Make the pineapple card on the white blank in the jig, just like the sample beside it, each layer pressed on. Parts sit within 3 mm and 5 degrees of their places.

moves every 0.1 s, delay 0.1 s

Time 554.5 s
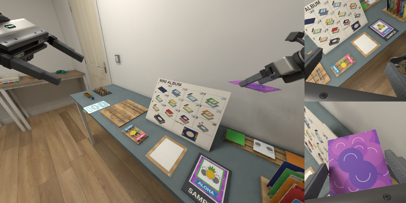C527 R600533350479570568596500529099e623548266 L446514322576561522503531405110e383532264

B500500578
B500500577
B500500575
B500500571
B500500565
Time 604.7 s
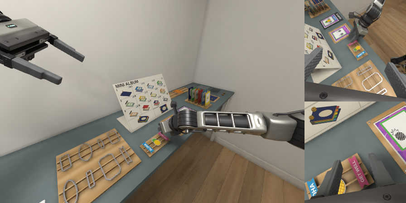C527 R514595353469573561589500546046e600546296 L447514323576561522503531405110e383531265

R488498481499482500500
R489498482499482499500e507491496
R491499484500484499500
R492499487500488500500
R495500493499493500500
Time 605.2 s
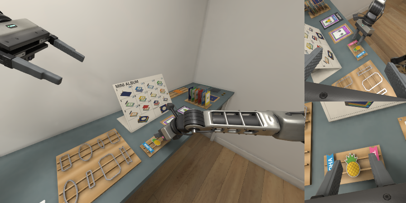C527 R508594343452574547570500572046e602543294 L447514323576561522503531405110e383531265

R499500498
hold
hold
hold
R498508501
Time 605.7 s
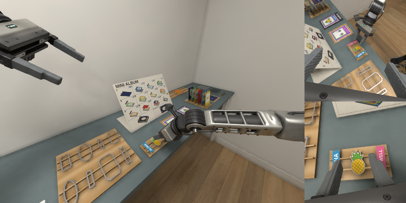C527 R508594342450574545567500574046e602543294 L447514323576561522503531405110e383531264

R496517502500501500500
R495520502
R496519502500501500500
R497516502500502500500
R498513502
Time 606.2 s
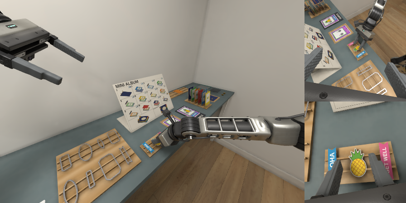C527 R505604343451574546568500573046e599548296 L447514323576561522503531405110e383531264

R498510501500501500500
R499508501500501500500
R500505500
R500503500
hold
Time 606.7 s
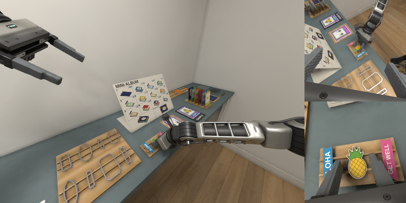C527 R505608343452574546569500572046e598551296 L447514323576561522503531405110e383531264

R500501500
R500501500500500500483
hold
hold
R500500500500500500497
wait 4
R503484504e502486501
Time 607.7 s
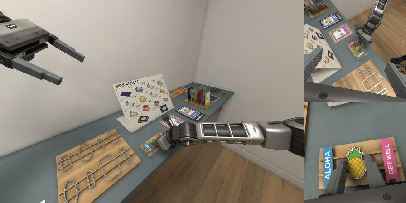C527 R505608343452574546569500572031e598551296 L447514323576561522503531405110e383531264

R508471509500501500500
R518477522
R527491535500502500500
R533498542
R533500541500502500500
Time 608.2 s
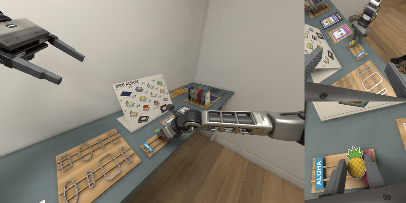C527 R512599353453574548571500570031e601544295 L447514323576561522503531405110e383531265

R534500542500503500500
R533500542
R533500541500502499500
R532501539501502499500
R524508529
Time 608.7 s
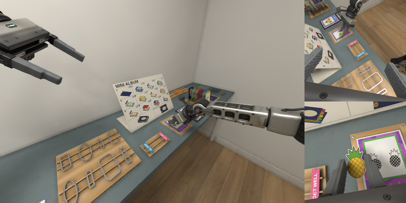C527 R531599376455574549574500568031e601544295 L447514323576561522503531405110e383531265

R515514518500501500500
R507511509
R502504504
R501501501
hold
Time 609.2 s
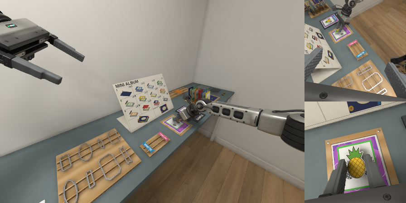C527 R539603386455574550575500566031e598548297 L447514323576561522503531405110e383531265

hold
hold
R498505501
R497510502500499500500
R497510502
R498507502500499500500
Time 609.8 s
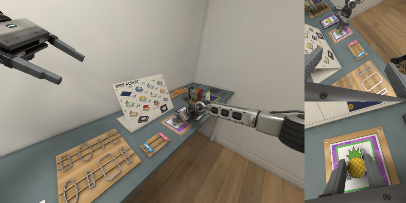C527 R538606386455574550574500567031e597549297 L447514323576561522503531405110e383531265

R499507501500498500500
R499508500
R499506500
R500503500
R500502500
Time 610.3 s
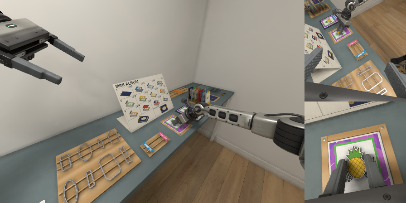C527 R537610386454574549573500568031e596551298 L447514323576561522503531405110e383531265

R500501500500500500507
hold
hold
R500497500
R500493500
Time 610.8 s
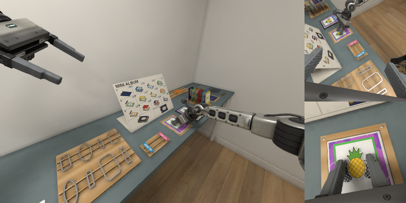C527 R537610386454574549573500568038e595552298 L447514323576561522503531405110e383531265

R500491500
R500492500
R500495501
hold
R500499500
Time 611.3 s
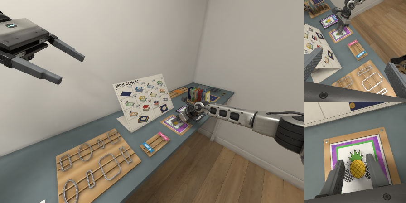C527 R537606387454574549573500568038e596550298 L447514323576561522503531405110e383531265

hold
R500501500500500500471
R500504499
R499507499
R500507499
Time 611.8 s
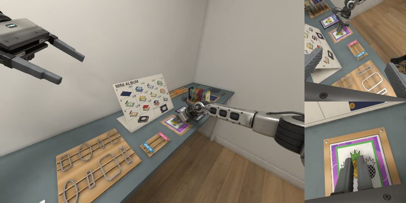C527 R537607386454574549573500568008e596550298 L447514323576561522503531405110e383531265

R500507500e499500500
R500506500e498498502
R499505501e498501501
R499505501
R499506500
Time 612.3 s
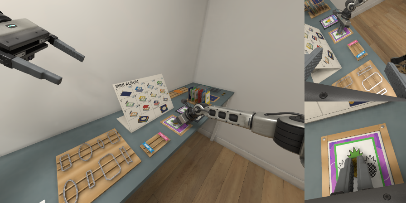C527 R537610387454574549573500568008e595551298 L447513323576561522503531405110e383531265

hold
hold
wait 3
R499491499
R497477497
R489470488
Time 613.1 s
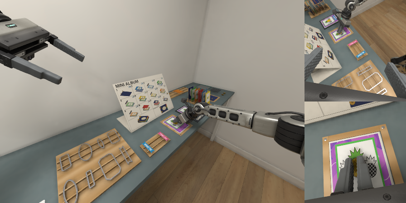C527 R537607386454574549573500568008e596550298 L447514323576561522503531405110e383531264

R482475475500499500526
R475485467500498500500
R472493464
R471497462500498500500
R471497461
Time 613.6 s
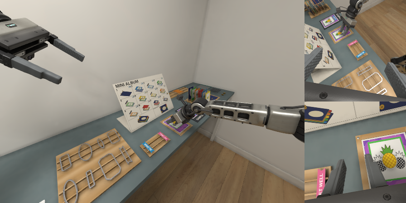C527 R525597370453574548572500570034e601542295 L447513323576561522503531405110e383531265

R471497462500499500500
R471497462500498500500
R471497462
R471496462e492500506
R471496462499498500500e489499508
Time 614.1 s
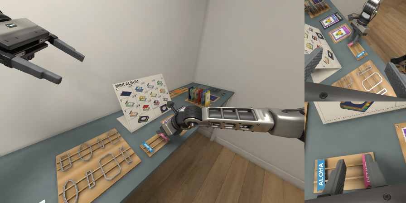C527 R507595347452574547569499572034e600542296 L447513323576561522503531405110e383531265

R472497463e487502509
R476498469500499500500e487503509
R482498477500499501500
R490499487
R496500495
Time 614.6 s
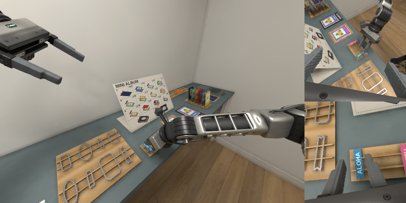C527 R496594332451574546568500573034e594543300 L447513323576561522503531405110e383531265

hold
hold
hold
R499508503
R497516506500501499500
R496520507500502499500
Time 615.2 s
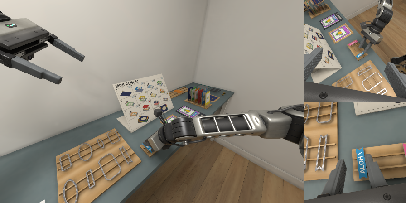C527 R495596333451574546568500573034e593545301 L447513323576561522503531405110e383531265

R497519507500502500500
R498516506500502500500
R498513504500502500500
R499510503500502500500
R500508502500502500500
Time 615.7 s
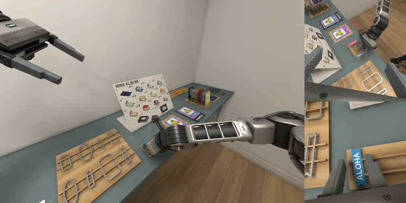C527 R494605336453574547571500571034e590551301 L447513323576561522503531405110e383531265

R500506501e497501501
R500504500500501500500
hold
hold
hold
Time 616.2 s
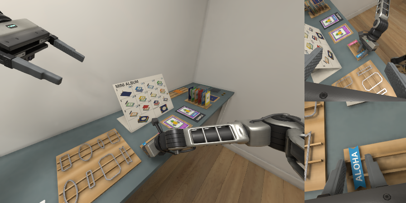C527 R494608336454574548572500569034e589552302 L447514323576561522503531405110e383531265

R500500500500500500482
hold
hold
R500500500500500500497
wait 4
R503485503500502500500
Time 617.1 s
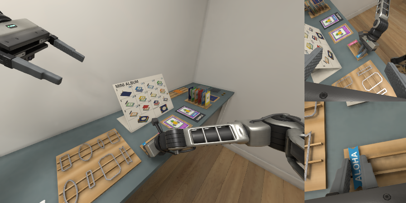C527 R494608336454574548572500569017e589552302 L447514323576561522503531405110e383531265

R507473506500505500500
R513479511500511500500
R519491515499516500500
R522497518500518500500e503498499
R523499518500518500500e502499499
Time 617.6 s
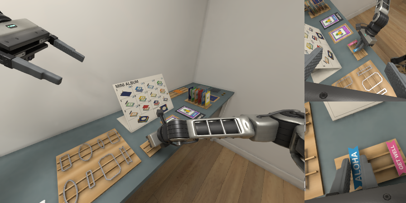C527 R502599343466575557586500551017e591548301 L447514323576561522503531405110e383531265

R523500518500517500500e502499499
R523500517500517500500
R523500517500518500500
R522500517500518500500
R522501517500518500500
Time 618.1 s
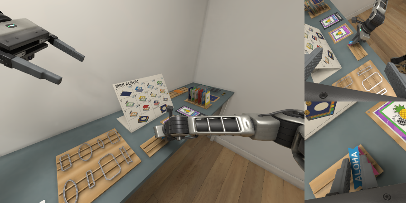C527 R515599353487575565598500520017e592548301 L447514323576561522503531405110e383531265

R523501516500518500500
R523500516500518499500
R523500516500518499500
R522500516501517500500
R523500516501517500500
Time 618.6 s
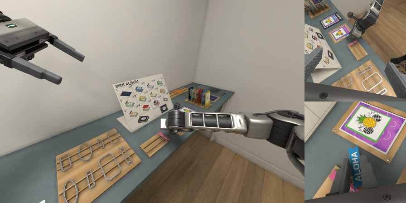C527 R527599362510575566599500486017e590549302 L447514323576561522503531405110e383531265

R523500516500518500500e493497504
R522500515500518500500
R522499515500517500500
R523500514500517500500
R523500514500518500500
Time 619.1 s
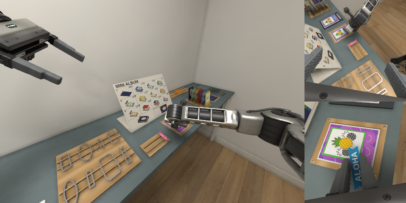C527 R540599370531575559589500453017e586549304 L447514323576561522503531405110e383531265

R522500514500518499500
R522500515500518499500
R521501514500517500500
R516508510500513500500
R511513506500508500500
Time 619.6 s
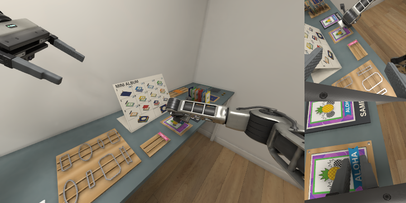C527 R551600377547575547571500429017e581550306 L447514323576561522503531405110e383531265

R505510503501504500500
R502505501
R500501500500500500500
R500500500
hold
hold
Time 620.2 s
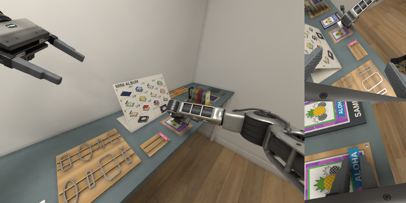C527 R553604378550574544566500425017e579552306 L447514323576561522503531405110e383531265

R497505498
R494509495
R494510494
R496508496
R497507497
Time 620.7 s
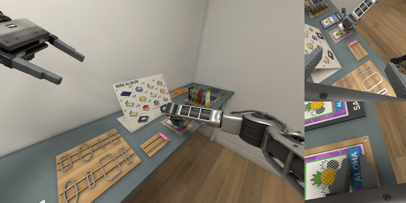C527 R551608376550574544567500425017e578554306 L447514323576561522503531405110e383531265

R498507498
R498505499
R499503500
R500502500
R500501500500499500506
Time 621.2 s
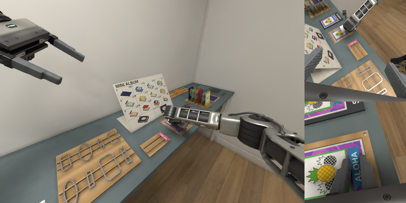C527 R550610375550574544567500425017e577555306 L447514323576561522503531405110e383531265

hold
R500499500500500500500
R501497500
R500494500
R500491500
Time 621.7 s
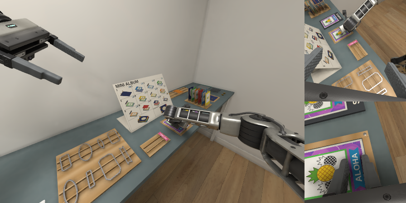C527 R550609375550574545567500426023e577555306 L447514323576561522503531405110e383531265

R500491500
R500495500
hold
hold
R500504500500500500484
R501508501
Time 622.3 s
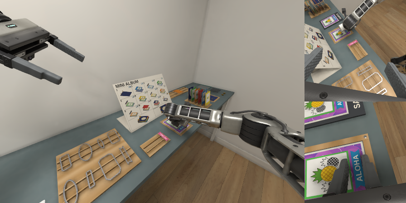C527 R550606375550574545567500426023e578553306 L447514323576561522503531405110e383531265

R501510501
R500508500
R499506500
R500505500
R501505500
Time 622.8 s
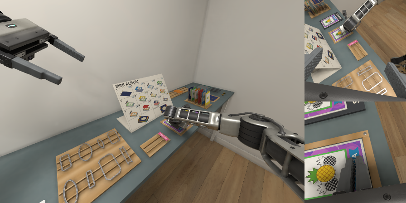C527 R550610376550574545567500426005e577555306 L447514323576561522503531405110e383531265

R501506501
R501507501
hold
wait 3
R501490500
R499473499
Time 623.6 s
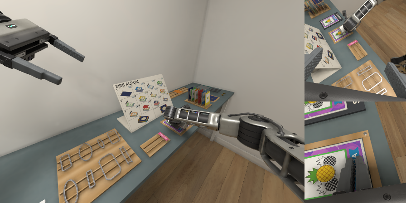C527 R550610376550574545567500426005e577556306 L447514323576561522503531405110e383531265

R493458494
R486456487500500500540
R480458482500500500540e495478505
R476462480500500500540e493471505
R478467481500500500540e492473504
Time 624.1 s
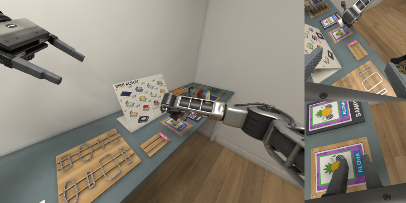C527 R543588369549574545567500426045e577543308 L447513323576561522503531405110e383531265

R484474484500501500540e492476503 Le499499498
R491486491500501500531e493484502
hold
hold
hold
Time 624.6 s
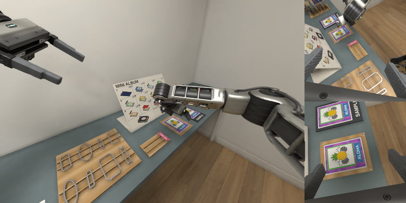C527 R537579364550574545567500425110e575536308 L447514322576561522503531405110e383531264

hold
hold
hold
hold
hold
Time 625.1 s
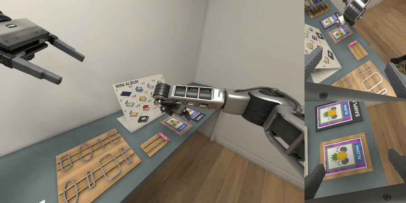C527 R537579364550574545567500425110e575536308 L447514323576561522503531405110e383531264

hold
hold
hold
hold
hold
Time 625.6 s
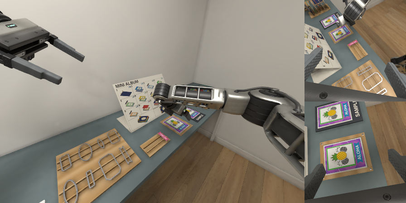C527 R537580364550574545567500425110e575536308 L447514323576561522503531405110e383531264

done
